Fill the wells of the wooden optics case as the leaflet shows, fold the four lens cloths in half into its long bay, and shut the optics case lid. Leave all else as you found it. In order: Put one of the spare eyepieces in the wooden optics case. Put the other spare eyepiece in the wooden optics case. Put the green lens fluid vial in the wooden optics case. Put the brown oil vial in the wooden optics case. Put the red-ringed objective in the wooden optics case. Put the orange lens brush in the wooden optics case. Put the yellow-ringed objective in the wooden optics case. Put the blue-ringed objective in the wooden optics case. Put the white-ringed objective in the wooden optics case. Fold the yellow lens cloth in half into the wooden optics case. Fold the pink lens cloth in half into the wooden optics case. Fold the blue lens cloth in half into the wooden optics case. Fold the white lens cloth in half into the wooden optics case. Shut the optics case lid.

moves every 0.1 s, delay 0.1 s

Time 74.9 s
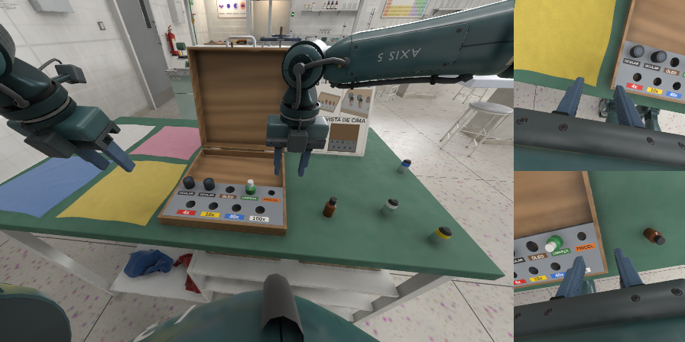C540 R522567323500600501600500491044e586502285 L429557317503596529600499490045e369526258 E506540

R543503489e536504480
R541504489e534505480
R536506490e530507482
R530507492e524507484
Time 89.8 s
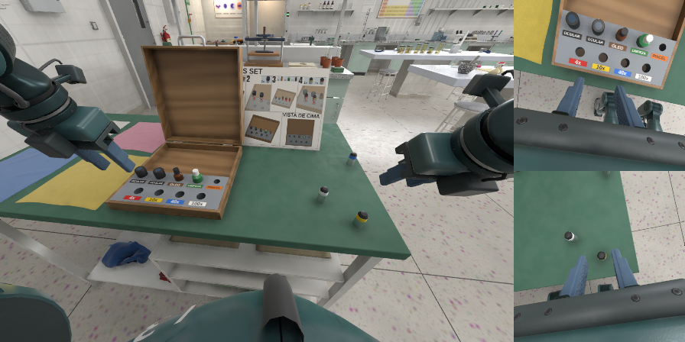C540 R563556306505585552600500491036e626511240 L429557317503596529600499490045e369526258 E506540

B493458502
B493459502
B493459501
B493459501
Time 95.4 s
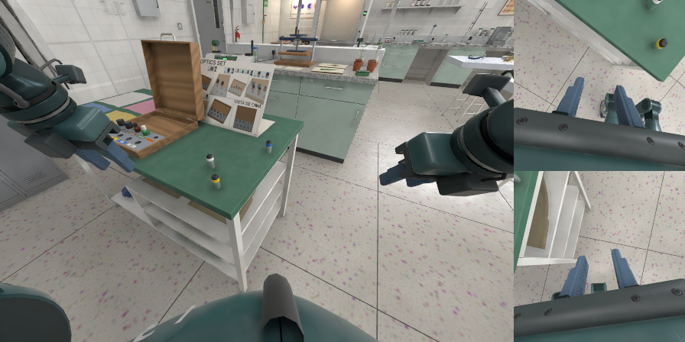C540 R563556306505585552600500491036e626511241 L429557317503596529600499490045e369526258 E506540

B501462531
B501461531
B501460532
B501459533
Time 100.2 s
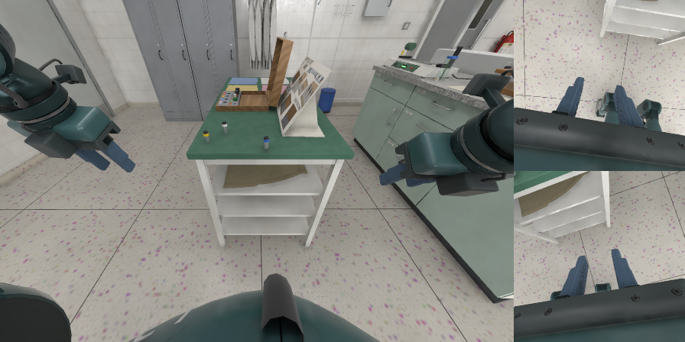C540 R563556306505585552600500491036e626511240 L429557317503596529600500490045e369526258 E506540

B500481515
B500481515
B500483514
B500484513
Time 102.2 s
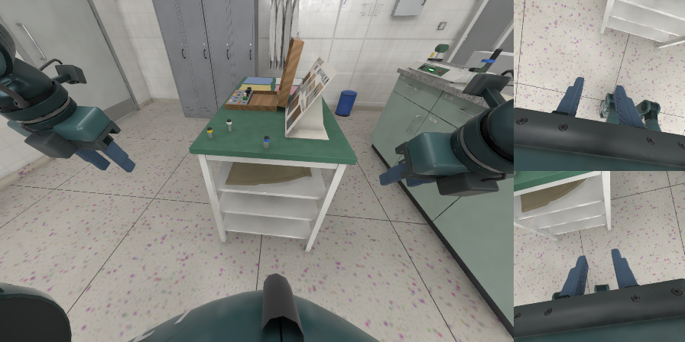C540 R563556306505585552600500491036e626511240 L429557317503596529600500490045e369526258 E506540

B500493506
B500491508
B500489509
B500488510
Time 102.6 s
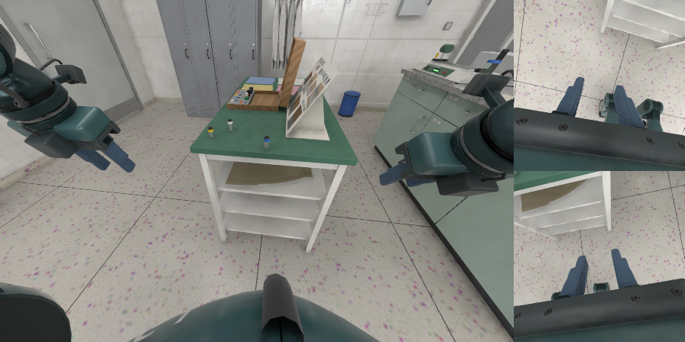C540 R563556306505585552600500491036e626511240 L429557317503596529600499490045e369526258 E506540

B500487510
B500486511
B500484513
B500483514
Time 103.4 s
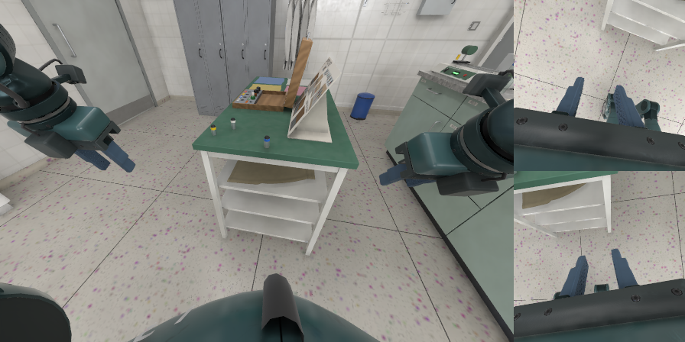C540 R563556306505585552600500491036e626511240 L429557317503596529600500490045e369526258 E506540

B500477519
B500475520
B501474521
B501473522
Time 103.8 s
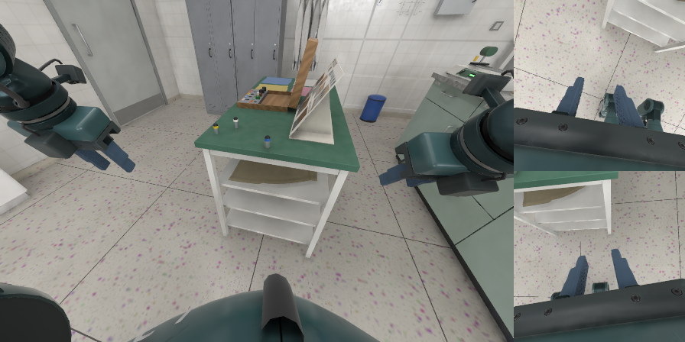C540 R563556306505585552600500491036e626511240 L429557317503596529600499490045e369526258 E506540

B501473523
B500471523
B500470524
B501469525
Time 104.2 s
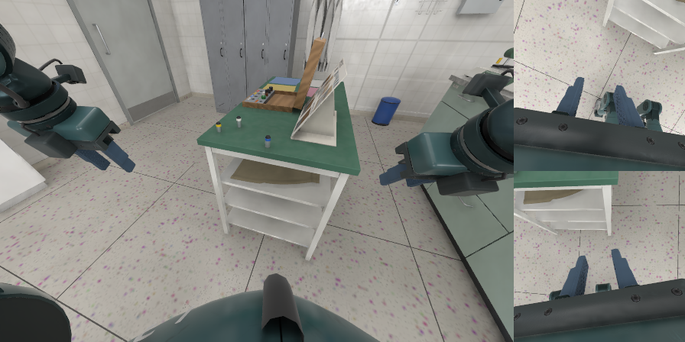C540 R563556306505585552600500491036e626511241 L429557317503596529600499490045e369526258 E506540

B501468526
B501467527
B501466528
B501466528
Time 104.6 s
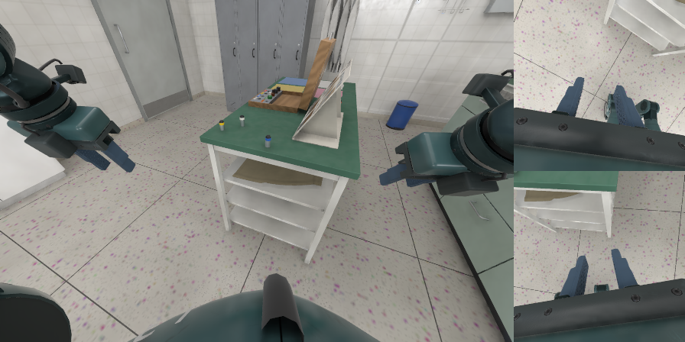C540 R563556306505585552600500491036e626511241 L429557317503596529600499490045e369526258 E506540

B501465529
B501464530
B501463530
B501462530
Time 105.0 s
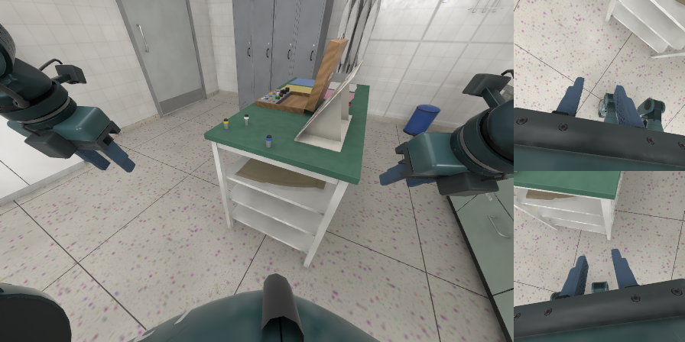C540 R563556306505585552600500491036e626511241 L429557317503596529600500490045e369526258 E506540

B501462531
B501461532
B501460533
B501460533
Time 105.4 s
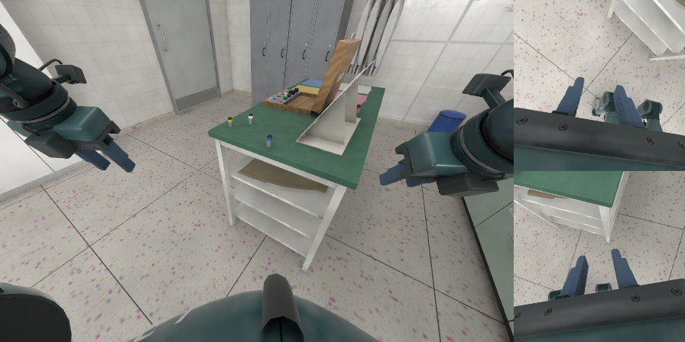C540 R563556306505585552600500491036e626511241 L429557317503596529600499490045e369526258 E506540

B501460533
B501459533
B501458534
B502458534
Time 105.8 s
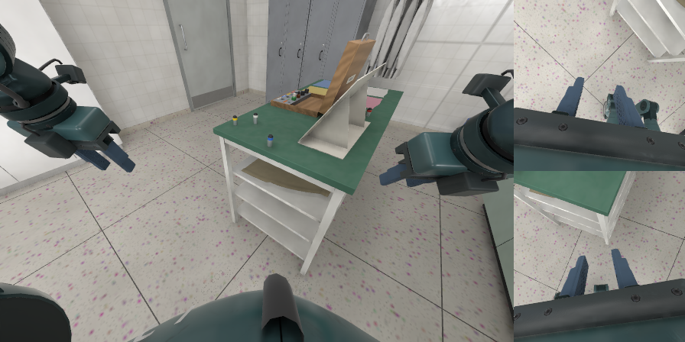C540 R563556306505585552600500491036e626511241 L429557317503596529600499490045e369526258 E506540

B502458535
B501457535
B501457535
B501457535
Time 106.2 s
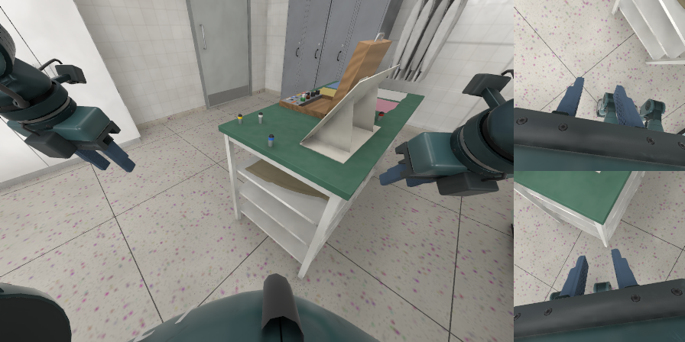C540 R563556306505585552600500491036e626511241 L429557317503596529600499490045e369526258 E506540

B502457535
B502457535
B501456535
B501457535
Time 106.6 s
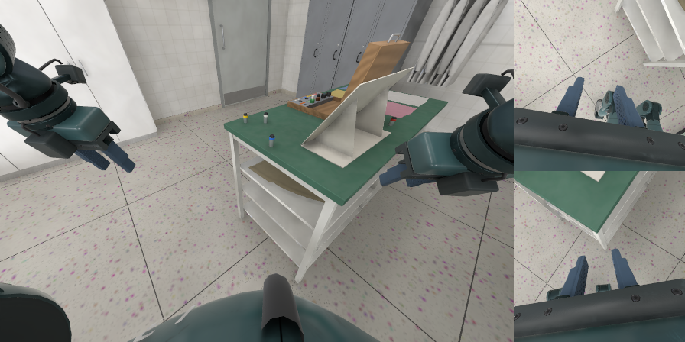C540 R563556306505585552600500491036e626511240 L429557317503596529600500490045e369526258 E506540

B501457535
B502457536
B501457535
B501458535
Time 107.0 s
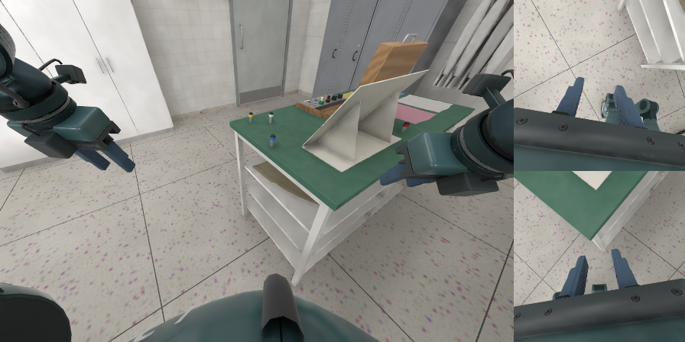C540 R563556306505585552600500491036e626511240 L429557317503596529600500490045e369526258 E506540

B501457535
B502458534
B502458534
B501459534
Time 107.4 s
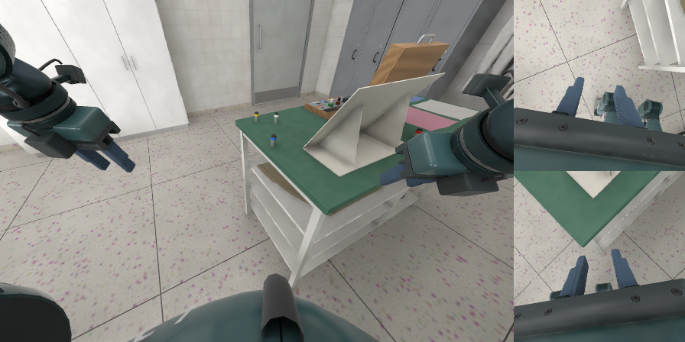C540 R563556306505585552600500491036e626511241 L429557317503596529600500490045e369526258 E506540

B501459534
B501460533
B501459533
B501460532
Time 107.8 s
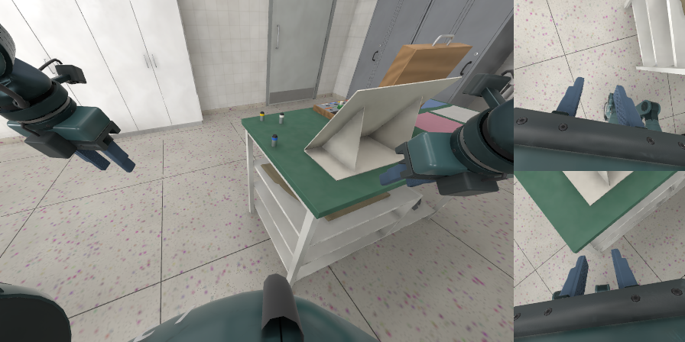C540 R563556306505585552600500491036e626511240 L429557317503596529600499490045e369526258 E506540

B501461531
B501462531
B501462531
B501463531
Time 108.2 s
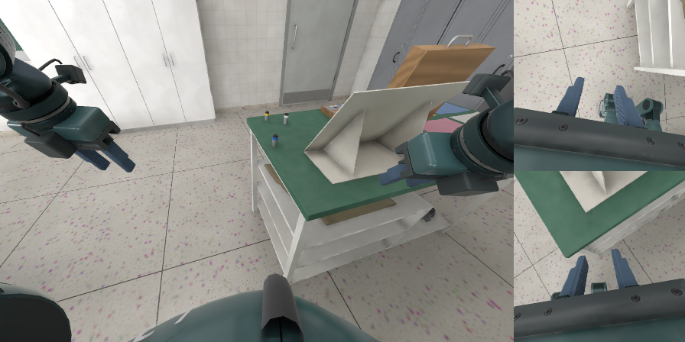C540 R563556306505585552600500491036e626511241 L429557317503596529600499490045e369526258 E506540

B501463530
B501464529
B501465528
B501466528
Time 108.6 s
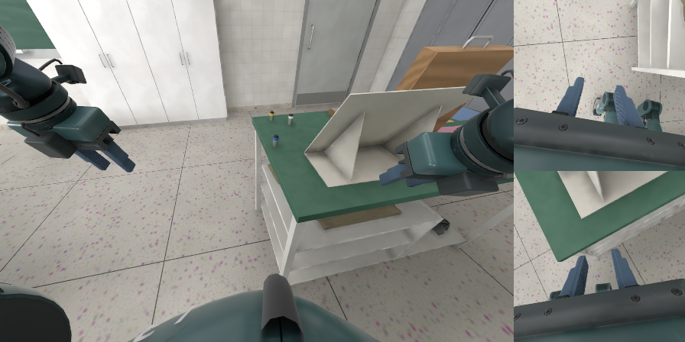C540 R563556306505585552600500491036e626511241 L429557317503596529600500490045e369526258 E506540

B501467527
B501468527
B501469526
B501470525
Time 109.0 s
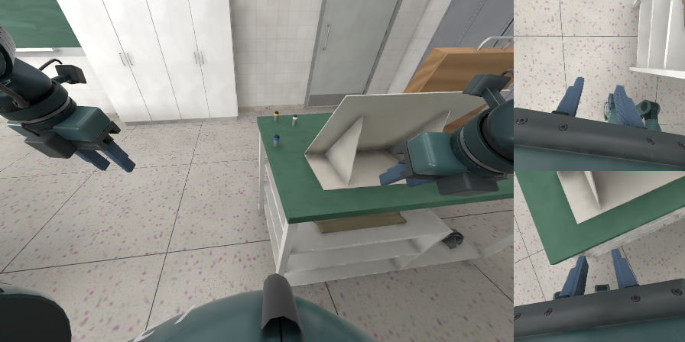C540 R563556306505585552600500491036e626511241 L429557317503596529600500490045e369526258 E506540

B501470524
B500471523
B500473522
B500475521
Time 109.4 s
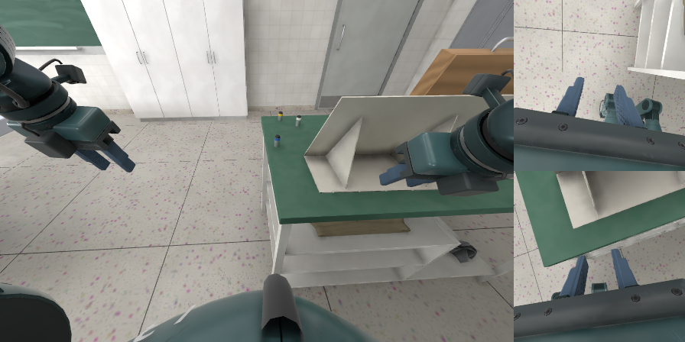C540 R563556306505585552600500491036e626511241 L429557317503596529600500490045e369526258 E506540

B501475520
B501476519
B500477518
B500479518
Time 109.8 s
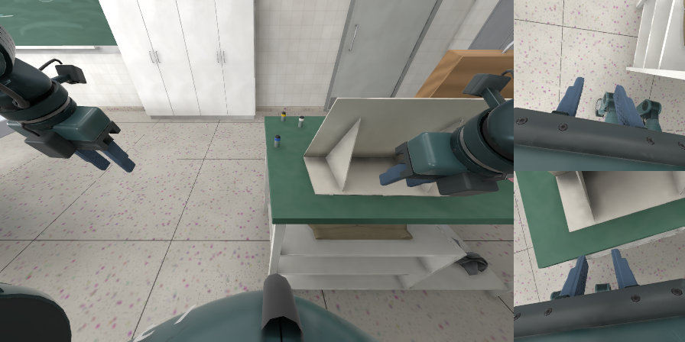C540 R563556306505585552600500491036e626511240 L429557317503596529600500490045e369526258 E506540

B500480516
B501482515
B500482514
B500484513
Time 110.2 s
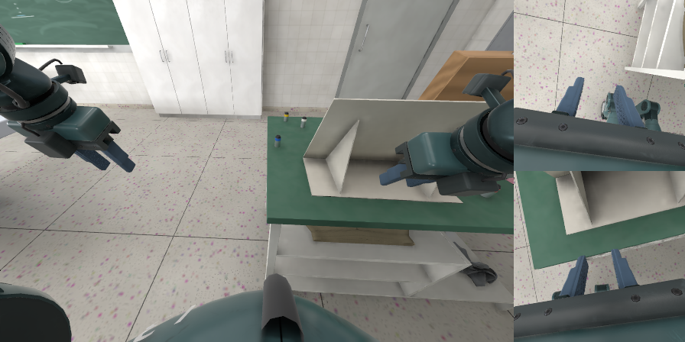C540 R563556306505585552600500491036e626511240 L429557317503596529600500490045e369526258 E506540

B500485512
B500487511
B500488510
B500489509
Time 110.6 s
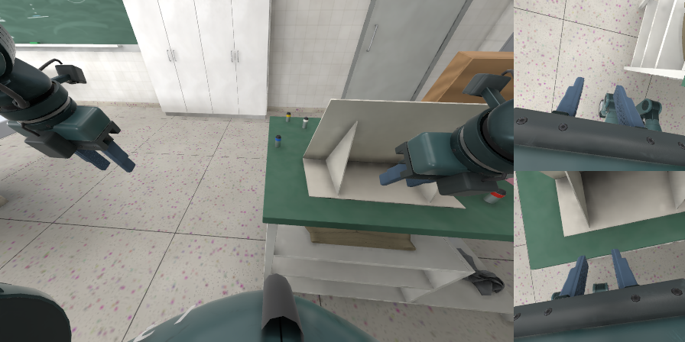C540 R563556306505585552600500491036e626511240 L429557317503596529600500490045e369526258 E506540

B500490508
B500492507
B500493506
B500495504
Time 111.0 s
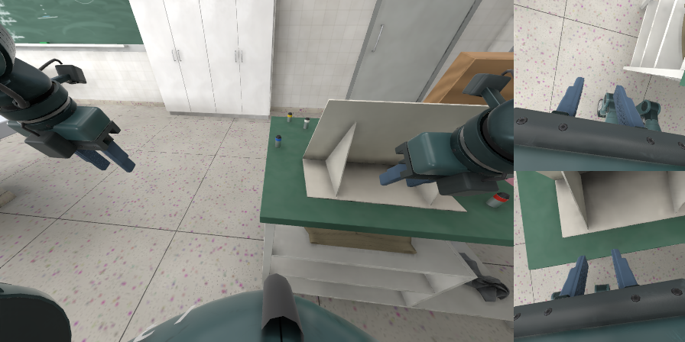C540 R563556306505585552600500491036e626511240 L429557317503596529600500490045e369526258 E506540

B500496503
hold
hold
hold
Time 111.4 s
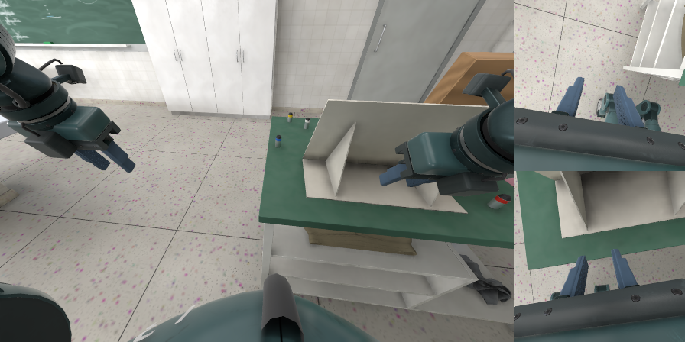C540 R563556306505585552600500491036e626511240 L429557317503596529600500490045e369526258 E506540

hold
B500499500
B500497500
B500495500
B500494500
B500492500
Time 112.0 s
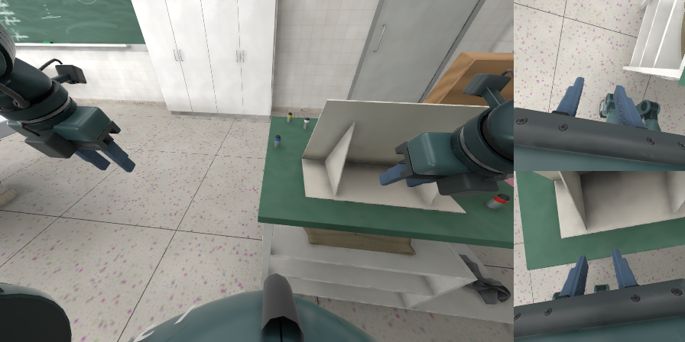C540 R563556306505585552600500491036e626511240 L429557317503596529600500490045e369526258 E506540

B500490500
B500488499
B500486499
B500484499
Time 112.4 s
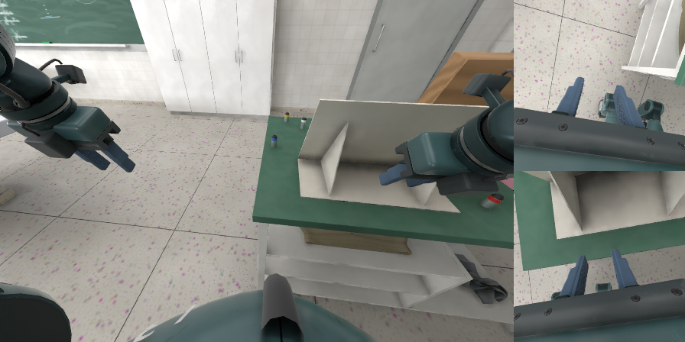C540 R563556306505585552600500491036e627511240 L429557317503596529600500490045e370526258 E506540

B500482500
B500481500
B500479499
B500477499
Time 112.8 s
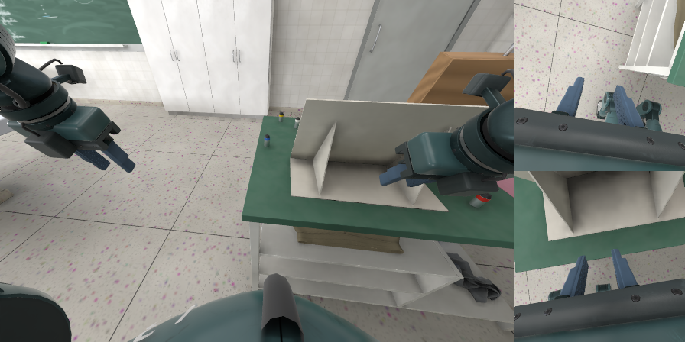C540 R563556306505585552600500491036e627511240 L429557317503596529600499490045e370526258 E506540

B501476499
B501474499
B500472499
B500471499
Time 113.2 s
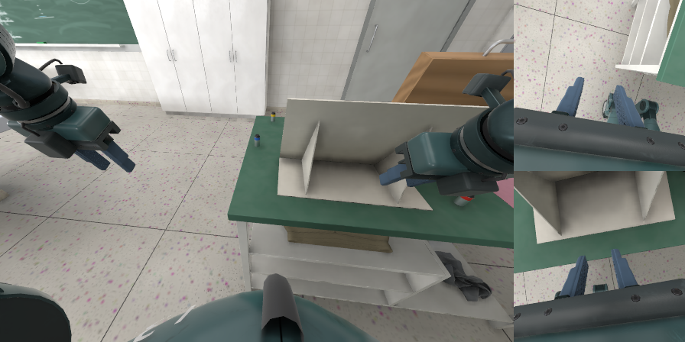C540 R563556306505585552600500491036e628511240 L429557317503596529600499490045e371526258 E506540

B500470499
B500468499
B500467499
B500466499
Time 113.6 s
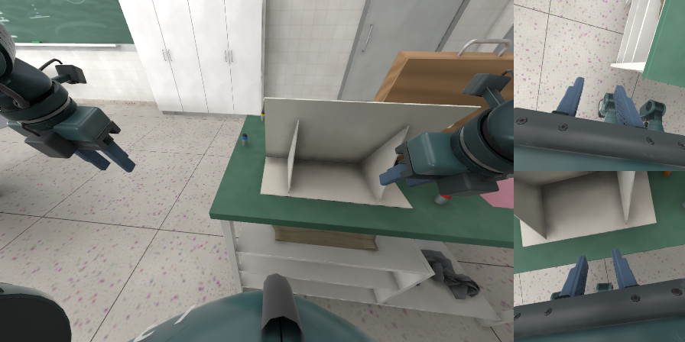C540 R563556306505585552600500491036e628511240 L429557317503596529600500490045e371526258 E506540

B500465499
B500464499
B501463499
B501461499
